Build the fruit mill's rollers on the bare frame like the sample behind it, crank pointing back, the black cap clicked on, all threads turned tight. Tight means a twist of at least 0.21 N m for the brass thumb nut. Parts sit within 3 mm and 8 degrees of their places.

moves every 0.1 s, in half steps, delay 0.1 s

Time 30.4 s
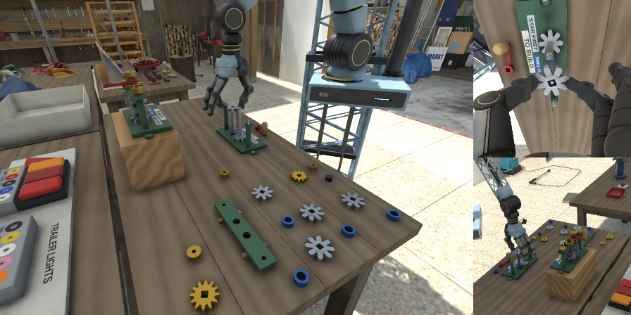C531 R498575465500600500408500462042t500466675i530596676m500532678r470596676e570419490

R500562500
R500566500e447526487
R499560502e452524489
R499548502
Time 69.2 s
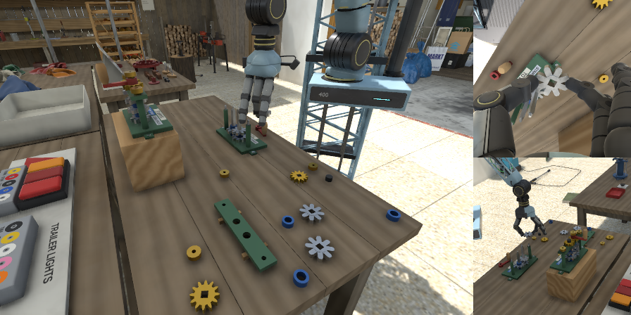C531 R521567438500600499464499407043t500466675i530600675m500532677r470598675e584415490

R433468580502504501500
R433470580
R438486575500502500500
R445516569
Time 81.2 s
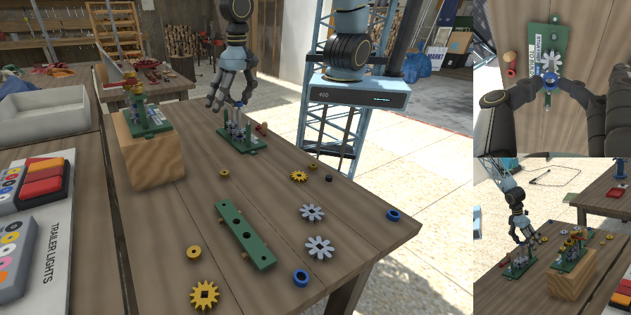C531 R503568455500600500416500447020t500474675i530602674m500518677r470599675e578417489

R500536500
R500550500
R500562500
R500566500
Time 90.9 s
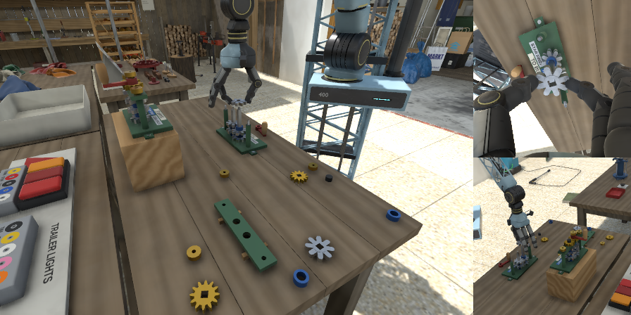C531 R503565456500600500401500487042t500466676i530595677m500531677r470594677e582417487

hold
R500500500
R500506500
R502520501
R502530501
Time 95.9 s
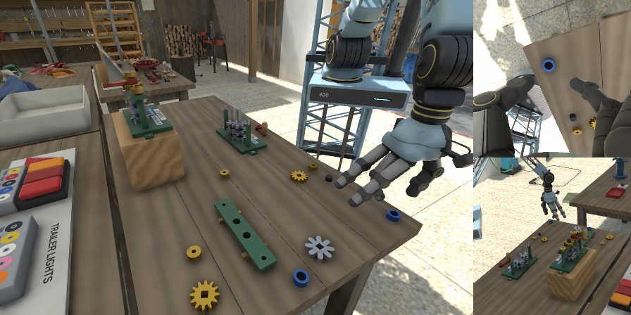C531 R596591357500600501401500483057t500459676i530625657m500539678r470624657e607436435

R502526495
R500510500
hold
hold
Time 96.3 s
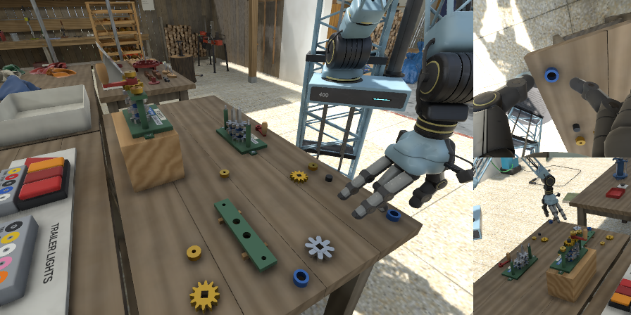C531 R597596356500600501401500483057t500459676i530625657m500539678r470624657e608439430

hold
hold
R499512502t500503500m500497500
R500524504t500505500m500495500
R500530504
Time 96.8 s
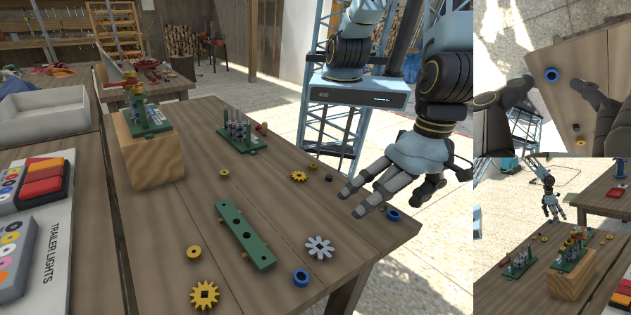C531 R597597356500600500401500483057t500459676i530625657m500539678r470624657e608439430

R501528503t500505500m500495500
R499526502t500505500m500496500
R500522500t500504499i500499501m500495499r500499501
R500512500t500501500i500500499m500499500r500501500
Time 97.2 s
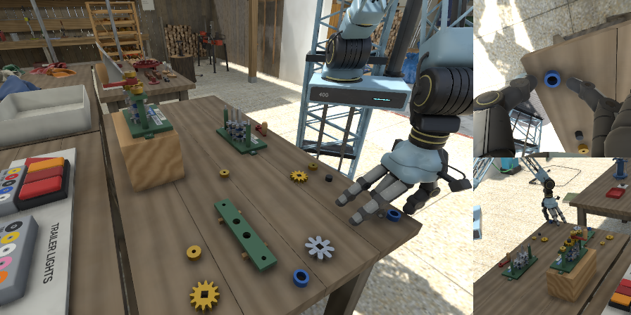C531 R597603357500600500401500483045t500464676i530625657m500533678r470624657e607442427

Rt500502500i500499500m500497500
Rt500506499i500496504m500491498r500496503
Rt500511498i500495504m500485496r500492507
Rt500513497i500492506m500483495r500491507
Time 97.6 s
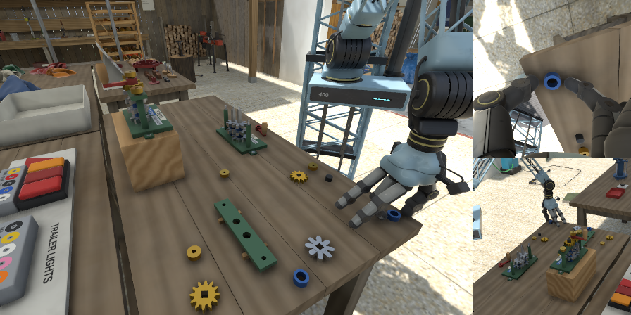C531 R597604356500600500401500483039t500466675i530623658m500529677r470623659e607443426

Rt500514497i500490508m500485496r500493505
Rt500513497i500493505m500486496r500494504
Ri500497502r500498501
R498498499t500512497i500499501m500485495r500501499
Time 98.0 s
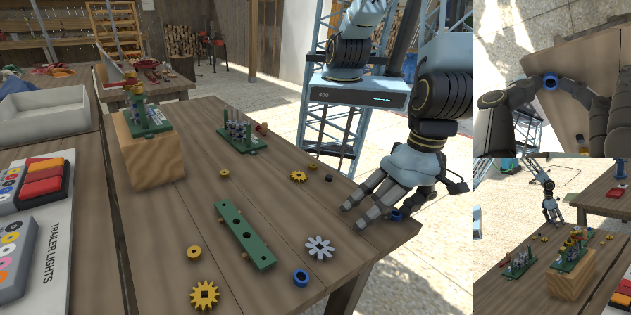C531 R597604356500600500401500483022t500474674i530610669m500519675r470608671e607443426

R497478501t500512497m500484495r500503498
R495456506t500512497i500502499m500483494
R476440529500496500500m500482494
R455440552500494500500
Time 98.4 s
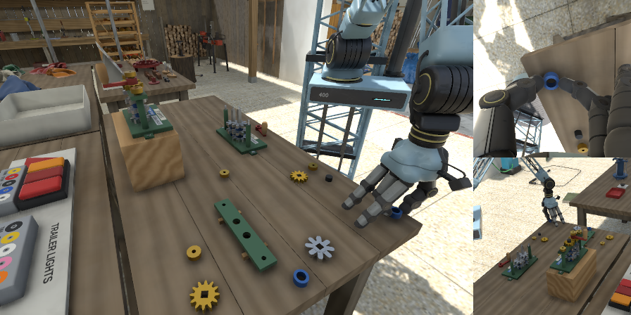C531 R597600357500600500401500483022t500475675i530608670m500520676r470604673e607440429

R435452572500492500500
R429464580500492500500t500513496m500481493r500503498
R425472584502492501500
R425470584502492501500
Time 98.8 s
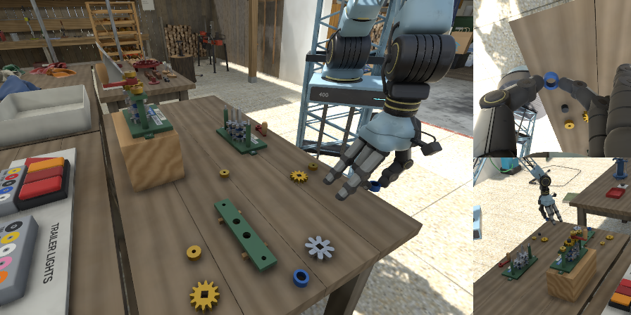C531 R585590370500600499402500478021t500475675i530607671m500520676r470605672e602431442

R426470585502490501500
R425470584500492500500
R425472584501492498500
R425470583503492499500
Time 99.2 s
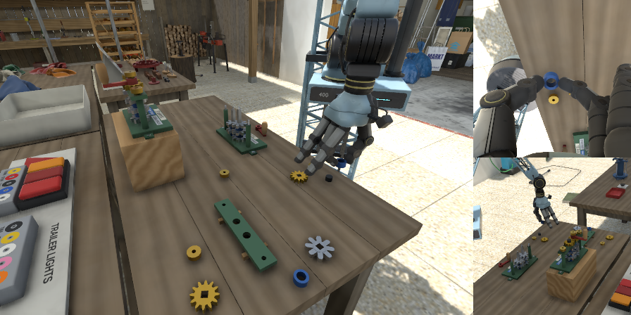C531 R569583387500600499404499472021t500475675i530607671m500520677r470605672e596424456

R425472583502492501500
R425472583502492501500
R426470585502492501500
R425470583502492501500
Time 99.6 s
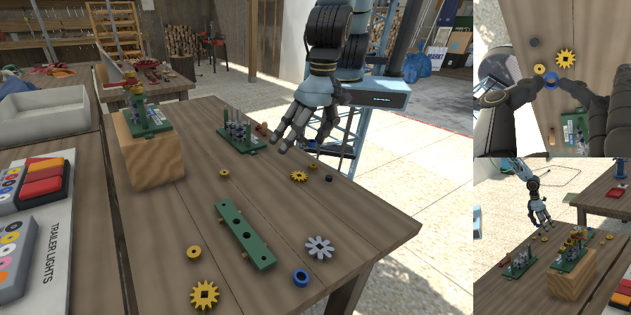C531 R554578404500600499406500467021t500475675i530607671m500520677r470605672e591420469

R425472583502492501500
R425472584502492501500
R425470584502490501500
R427470583502490501500
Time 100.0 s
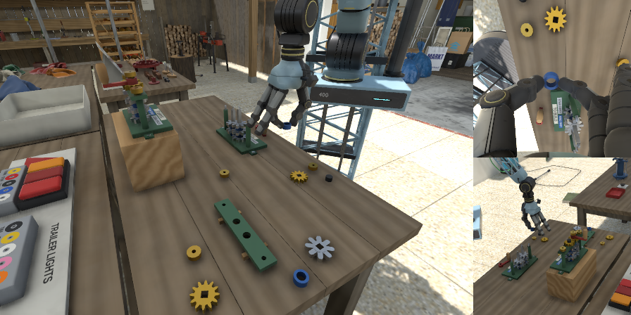C531 R538571422500600499408500461021t500475675i530607671m500520677r470605672e590417480

R425472583502492501500
R425472583502492501500
R425472584502492501500m500480492
R425470584502492501500
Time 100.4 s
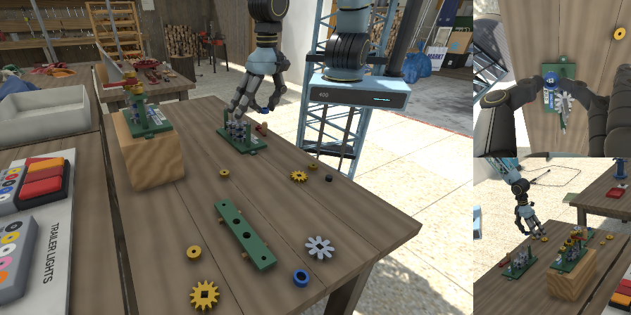C531 R523565439500600500411500455021t500475675i530607671m500520677r470605672e589415488

R425472583502492501500
R426476581502492501500
R432500577502492501500
R439528567500494500500
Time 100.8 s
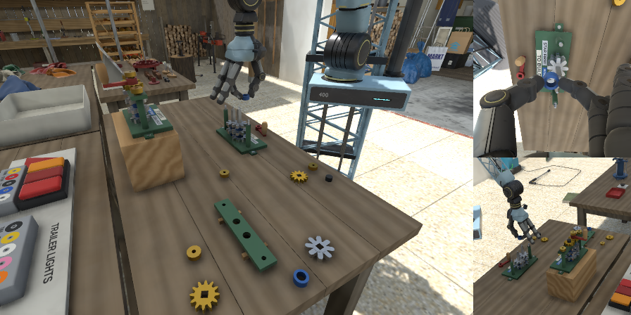C531 R507560456500600500414500449021t500475675i530607671m500520677r470605672e587415492

R461546542500496500500
R483546519
R498530504
R500512500501500503500
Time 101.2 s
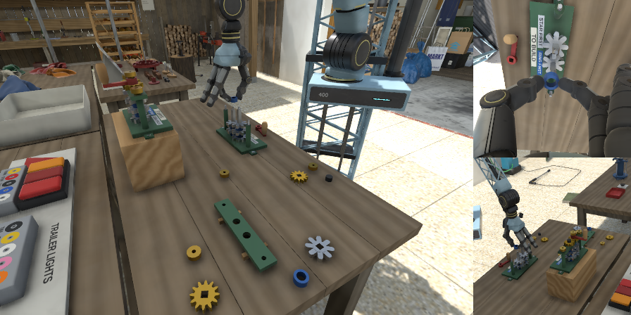C531 R498567466501600499415500447021t500475675i530607671m500520677r470605672e578417489

hold
hold
R500502500498500504500
R498506499498500505500
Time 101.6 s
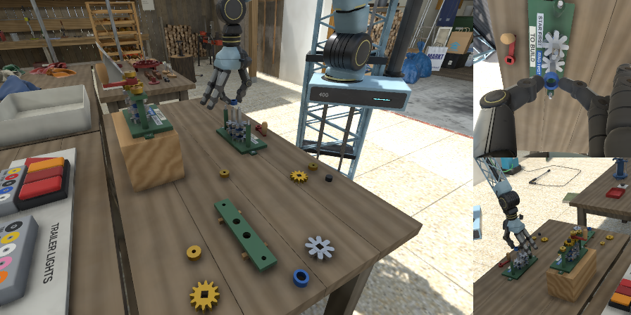C531 R498569466500600500415500447021t500475675i530607671m500520677r470605672e577418489

R501506498498500505500
R499506497498500505500
R499514497
R500522500
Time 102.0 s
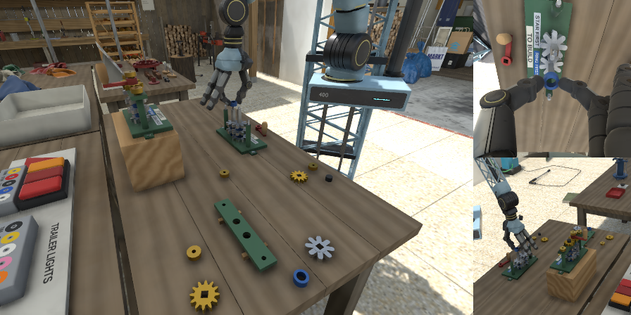C531 R498570465496600498415496447021t500475675i530607671m500520677r470605672e578417489

R500528500
R500528500
R502534501
R500540500
